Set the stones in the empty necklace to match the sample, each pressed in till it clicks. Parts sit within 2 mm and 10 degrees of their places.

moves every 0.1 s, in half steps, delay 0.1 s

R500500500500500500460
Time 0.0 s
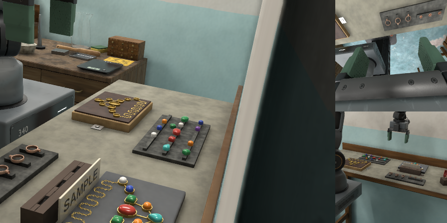C520 R457521386500600500473500404094e409460455

R506504506500500500460
R515510515500498500460
R527518530500496500500
R538528543500494500460
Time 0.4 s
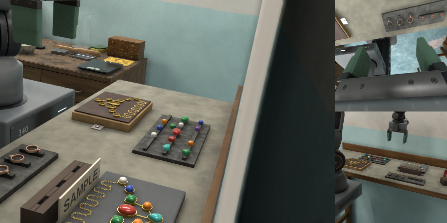C520 R460523388500600499474500403082e409460455

R551538557500490500460
R559544566502488501460
R564548571500488500460
R566548572501490498467
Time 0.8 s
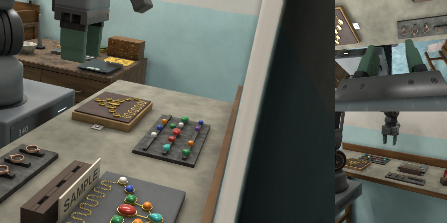C520 R471531401500600500481500402046e410460457

R566548572501490498500
R566548572500488500500
R566548572500488500500
R567548573503488499500
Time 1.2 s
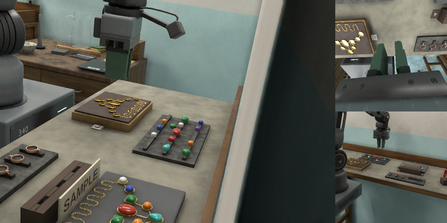C520 R485542417500600499490499401017e416461456

R561546567503490499500
R554540559500490500500
R543530546500492500500
R530520532501496498500
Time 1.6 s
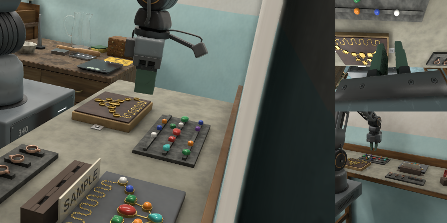C520 R498551431499600500497500400017e425463456

R516512518501498498500
hold
R502500501
hold
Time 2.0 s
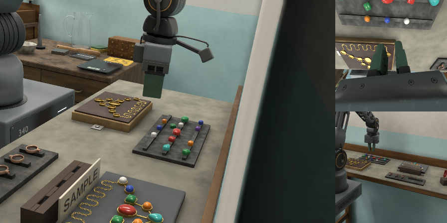C520 R501553434500600500499500400017e429464456

hold
R507506499
R513518500
R521536503
R528554504
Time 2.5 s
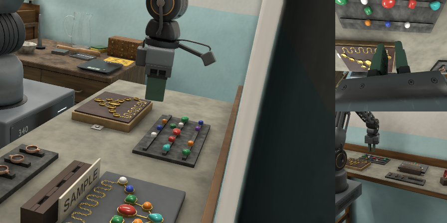C520 R503556434500600500499500400017e431465456

R525562504
R514560503
R506546501
R502532501
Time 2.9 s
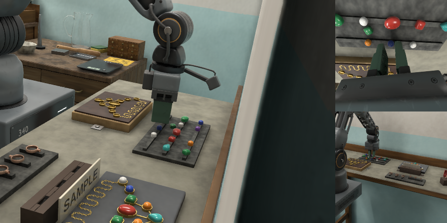C520 R507569435500600500499500400017e440469454

R500516500
hold
hold
R500500500500500500483
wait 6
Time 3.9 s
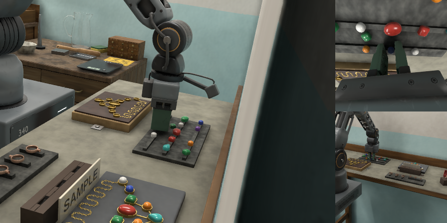C520 R508572435500600500499500400017e442471453

hold
hold
hold
R500486500
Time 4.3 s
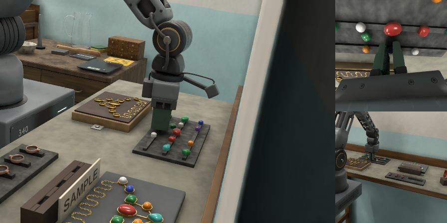C520 R508572435500600500499500400011e442471453

R496468500
R480452507
R460446515
R433458527
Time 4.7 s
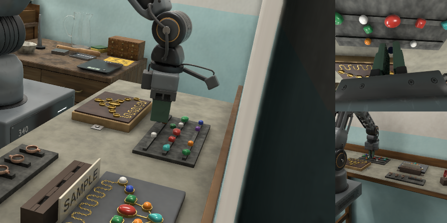C520 R506566436500600500499500400011e438468455

R410476535
R408490534
R420498529
R442502523
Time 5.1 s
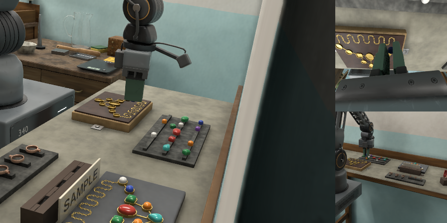C520 R489559442500600500499500400011e421461460

R460502515
R480500507
R495500502
hold
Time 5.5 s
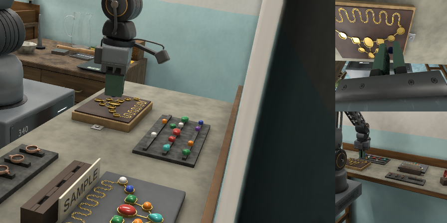C520 R479560446500600500499500400011e413460462

hold
hold
R501524498
R501544498
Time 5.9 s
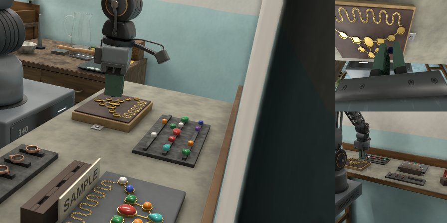C520 R479560446500600500499500400011e413460462

R503542499
R500526500
R500520500
R500518500
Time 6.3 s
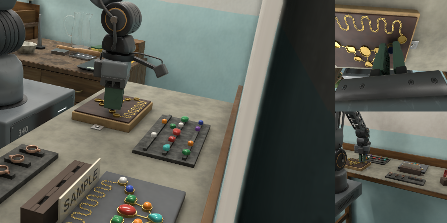C520 R480568446500600500499500400011e418461461

R500520500
R500522500
R498524499
hold
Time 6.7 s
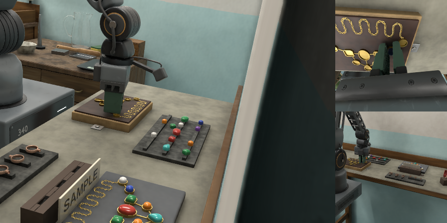C520 R480570446501600500499500400011e420461460

R497514501
R497504501
R497502501
hold
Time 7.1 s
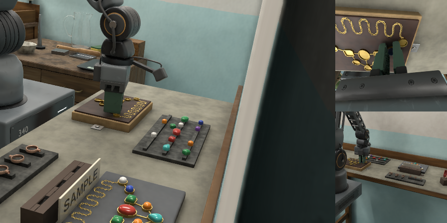C520 R480570446500600500499500400011e420461460

R500500500
hold
R500500500500500500510
R500500500500500500505
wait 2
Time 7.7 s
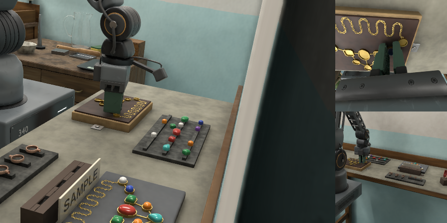C520 R480570446500600500499500400011e420461460

hold
R500498500
hold
R500490500
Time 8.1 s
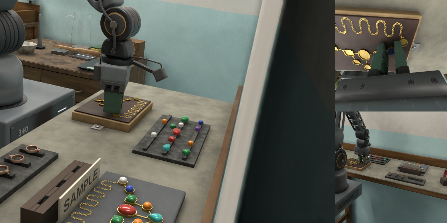C520 R480569446500600500499500400016e420461460

R499482497
R500486488
R500496479
R500508484
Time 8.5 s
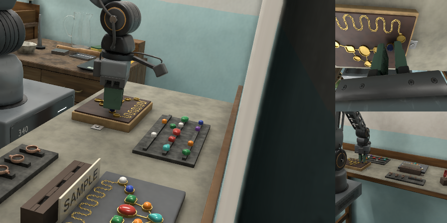C520 R480567445500600500499500400016e418461460

R501514494
R500522500
R500532500
R500532500
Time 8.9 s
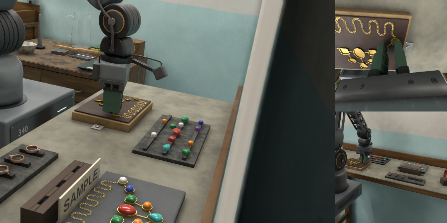C520 R480568443500600500499500400016e419461460

R500528500
R500512500
R500494500
R500492500
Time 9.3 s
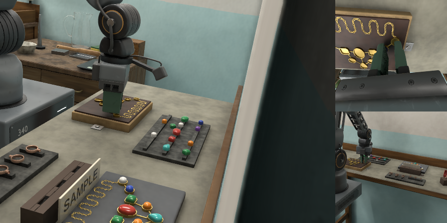C520 R480568443500600501499501400015e419461460

R500494500
hold
hold
R504488500500502500500
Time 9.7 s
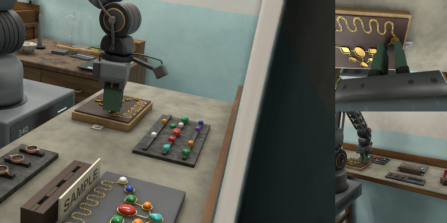C520 R480567443500600500499500400016e418461460

R513476500500506500500
R537474504500510500500
R561480506500514500500
R584490509500520500500
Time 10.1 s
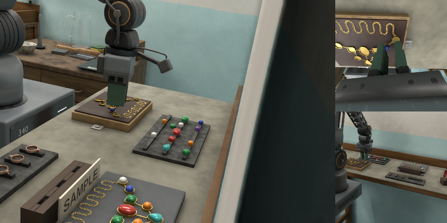C520 R483563443500600500495500400016e419461460

R595496510500522500500
R590502510500520500500
R576508507500518500500
R553514504501514498500
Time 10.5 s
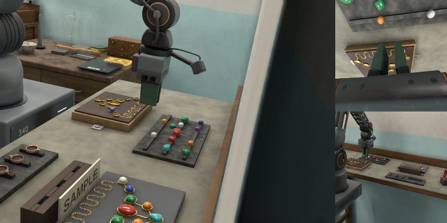C520 R502562445499600500480500402016e432465459

R530516503
R512510502498502499500
hold
hold
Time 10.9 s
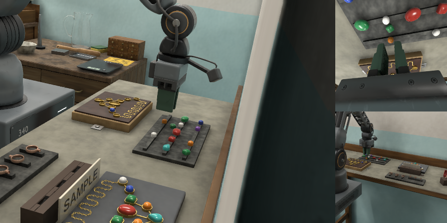C520 R510564446500600500473500404016e440469458

hold
hold
R500522500500500500503
R500542500
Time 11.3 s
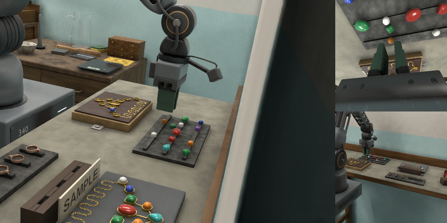C520 R510565446500600499473500404016e440469458

R500540500
R500522500
R498510499
hold
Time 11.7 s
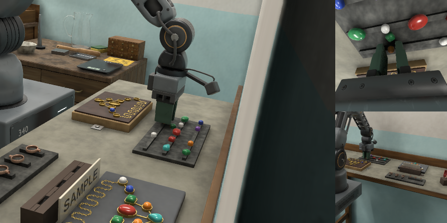C520 R510572446500600500473499404019e443471457

R500500500
hold
hold
hold
R500500500500500500481
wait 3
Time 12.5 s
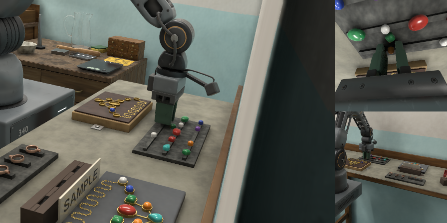C520 R510572446500600500473499404017e443471457

hold
hold
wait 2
R500486500
R497472501
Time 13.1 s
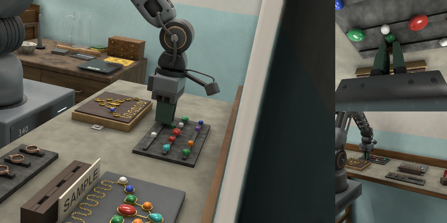C520 R510572446500600500473499404010e443471457

R479460505
R456456510
R429464518
R410478524
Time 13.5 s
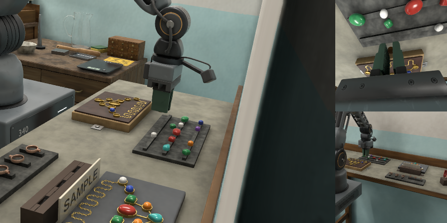C520 R505564447500600499473499404010e436467459

R400492525
R400500525502500501500
R408506523
R423508520
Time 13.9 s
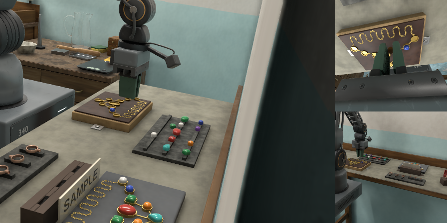C520 R485562452500600500473500404010e417461462

R447512514
R468514508
R485510503
hold
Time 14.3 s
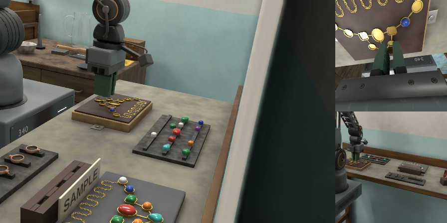C520 R472564455500600500473500404010e408459464

hold
hold
R503514499
R505526498
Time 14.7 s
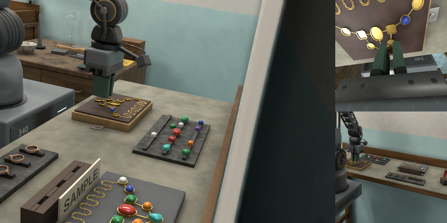C520 R472565456500600500473500404010e408459464

R503526499
R500522500
R500520500
R503526499
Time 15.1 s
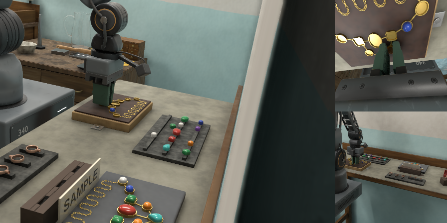C520 R472569455500600500473500404010e412460463

R503526499
hold
R503514499
R503504499
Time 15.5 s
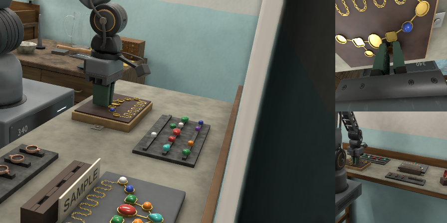C520 R472570455500600500473500404010e413460463

R503502499
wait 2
R503500499500500500510
R503500499500500500507
hold
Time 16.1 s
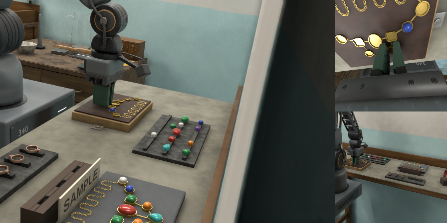C520 R472570455500600500473500404010e413460463

hold
hold
R501498498
R501496498
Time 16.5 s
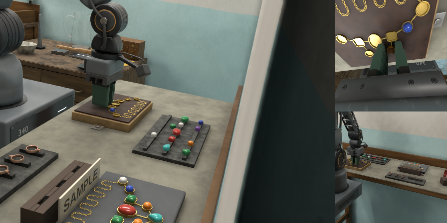C520 R472570456500600501473500404017e413460463

R503494499
R500490500
R502482496500502500500
R515474485500510500500
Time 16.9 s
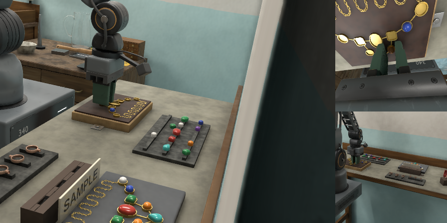C520 R472568455500600500473500404017e412460463

R531470472500516500500
R550476454500524500500
R562484440500528500500
R568494434499530502500
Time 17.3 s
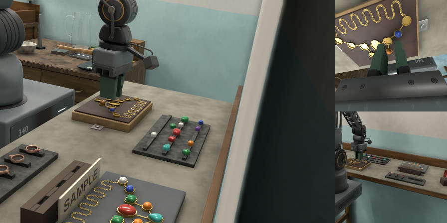C520 R479562449500600501462501407017e413460462

R568498434497530501500
R569500435498530499500
R567504436498530499500
R558508443500526500500
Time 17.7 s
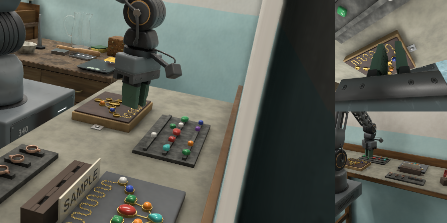C520 R494561435500600500442500418017e427463456

R548510453500522500500
R533512468498514499500
R521514482499508497500
R508508493
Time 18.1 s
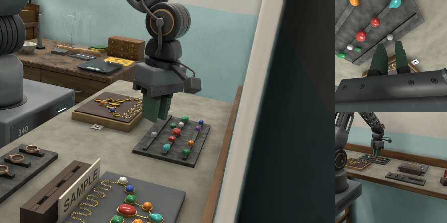C520 R504564425499600500430499429017e437469451

hold
R500500500
hold
hold
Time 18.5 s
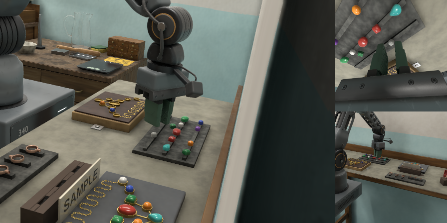C520 R505565424500600500429500430017e438469450

R498506504
R495514504
R495524504
R498530504
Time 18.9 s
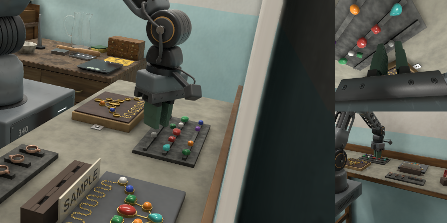C520 R505567424500600500429500430017e439469450

R499526502
R500520500
R500510500
hold
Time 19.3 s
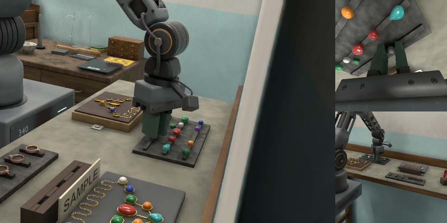C520 R505572425500600500429500430017e441471449

hold
R500500500500500500483
hold
hold
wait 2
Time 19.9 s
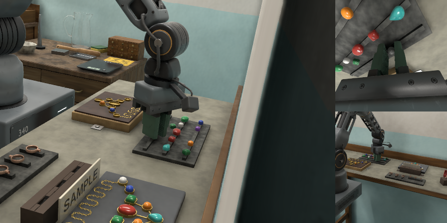C520 R505572425500600500429500430011e441471449

hold
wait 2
R500486500
R496472503500502500500
R484458512500510500500
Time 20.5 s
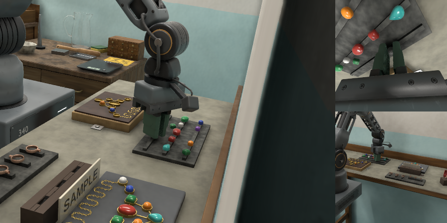C520 R505571425500600500429500430011e441471449

R467452523499516502500
R444462540499520502500
R426482553500524500500
R424498552500522500500
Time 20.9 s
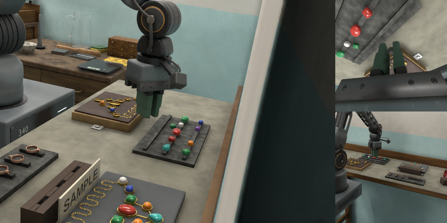C520 R498562430500600500422500438011e431465454

R435506544502518501500
R456514531502514501500
R476516519
R491512509500504500500
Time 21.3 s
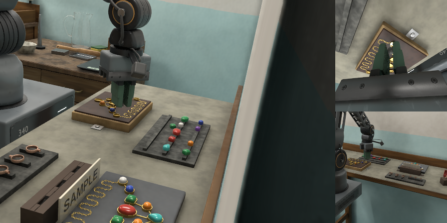C520 R484563439500600500414500450011e420461459

R496504503
hold
hold
R501514498
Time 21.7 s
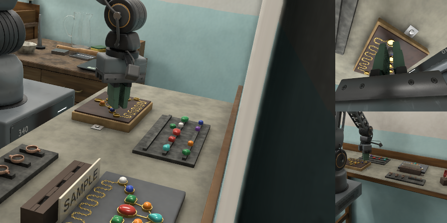C520 R483564440500600500413500451011e419461459

R501526498
R501526498
R500522500
R500522500
